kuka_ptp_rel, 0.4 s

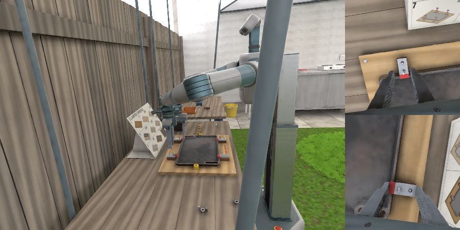R joints 77 14 -99 96 -103 69 -6, 547 60 835, 0 18 -98, 100 1 0, 63. L joints 89 53 -107 111 82 -73 -120, 549 302 890, 0 0 -100, 1 -100 0, 38. Torso joints 751. Base. Camera 299 1376 1372, 20 -94 -27, -98 -18 -8

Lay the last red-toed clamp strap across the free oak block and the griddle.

R: PTP_REL {A1 -0.06, A2 0.00, A3 -0.04, A4 -0.01, A5 -0.07, A6 -0.05, A7 0.01}
R: GRIP(55.0)
